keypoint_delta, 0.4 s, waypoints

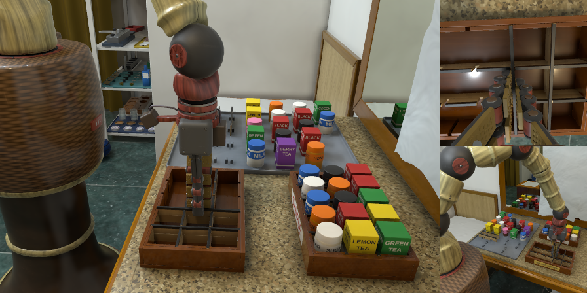R -33 403 581, 0 100 0, -5 0 -100, 3. Base. Camera 459, 1 44 90, 100 -2 0

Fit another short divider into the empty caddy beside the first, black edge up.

R500505500500501512499501488 B500500500
